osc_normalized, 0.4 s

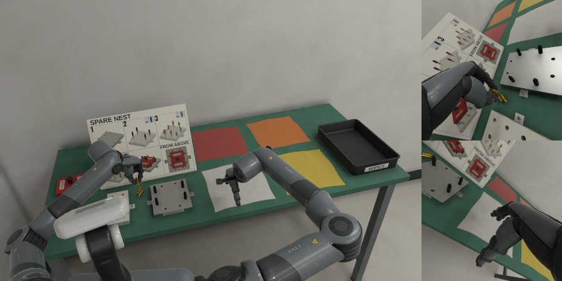R 571 -265 921, 0 0 -100, 99 17 0, 96, tips 17 -13 122, 29 106 123, 6 107 125, -18 107 121. L 669 113 921, -1 1 -100, -84 54 1, 0, tips 16 -34 123, 24 -56 125, 6 -45 63, -13 -42 57. Base. Camera -315 -205 1778, 82 1 -58, -3 -100 -6

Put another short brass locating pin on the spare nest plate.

[0.000, 0.000, 0.000, 0.000, 0.000, 0.000, -1.00, 0.000, 0.000, 0.000, 0.000, 0.000, 0.000, 0.000, 0.000, 0.000, 0.000, 0.000, 0.000, 0.123, -0.309, 0.002, 0.000, 0.000, 0.000, 1.00, 0.000, 0.000, 0.000, 0.000, 0.000, 0.000, 0.000, 0.000, 0.000, 0.000, 0.000, 0.000, 0.000, 0.000, 0.000]
